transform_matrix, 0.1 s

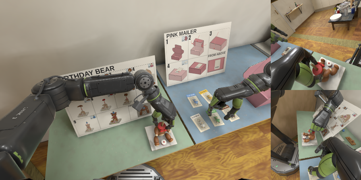R 320 -325 164, -41 11 -91, 26 97 0, 28, tips 15 17 125, 15 77 125, 7 43 74, -10 41 66, -21 39 59. L 303 -114 99, -23 4 -97, 36 93 -5, 17, tips 15 -24 124, 15 -68 125, 6 -45 63, -10 -43 56, -22 -42 51. Base. Head 0 53. Camera 97 -3 627, 60 0 -80, 0 -100 0
right matrix: -0.876 0.257 -0.409 0.320 0.234 0.966 0.106 -0.325 0.423 -0.003 -0.906 0.164; gripper: 0.028; thumb: 0.015 0.017 0.125; index: 0.015 0.077 0.125; middle: 0.007 0.043 0.074; ring: -0.010 0.041 0.066; little: -0.021 0.039 0.059
left matrix: -0.905 0.360 -0.228 0.303 0.361 0.932 0.036 -0.114 0.226 -0.050 -0.973 0.099; gripper: 0.017; thumb: 0.015 -0.024 0.124; index: 0.015 -0.068 0.125; middle: 0.006 -0.045 0.063; ring: -0.010 -0.043 0.056; little: -0.022 -0.042 0.051
base: 0.000 0.000 0.000
head: 0.000 0.929

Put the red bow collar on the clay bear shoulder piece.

right matrix: -0.875 0.257 -0.410 0.320 0.234 0.966 0.106 -0.325 0.423 -0.004 -0.906 0.164
left matrix: -0.905 0.359 -0.227 0.303 0.361 0.932 0.036 -0.114 0.224 -0.050 -0.973 0.089; gripper: 0.002; thumb: 0.015 -0.037 0.121; index: 0.017 -0.056 0.122; ring: -0.011 -0.043 0.055; little: -0.021 -0.041 0.052
